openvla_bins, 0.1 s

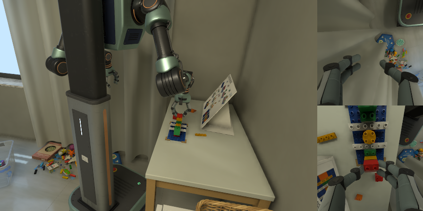R 129 51 1115, -5 86 51, -98 -15 15, 25, tips 0 -19 145, 12 24 146, -12 23 146. L -346 -162 1409, 5 73 69, -61 56 -56, 43, tips 0 31 145, 12 -30 147, -12 -30 147. Base. Camera 569, 6 -92 -40

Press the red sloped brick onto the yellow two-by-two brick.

128 129 129 128 128 128 21 128 128 128 128 128 128 128 128 128 128 128 128 128 128 128 88 128 128 128 128 128 128 128 128 128 128 128 128
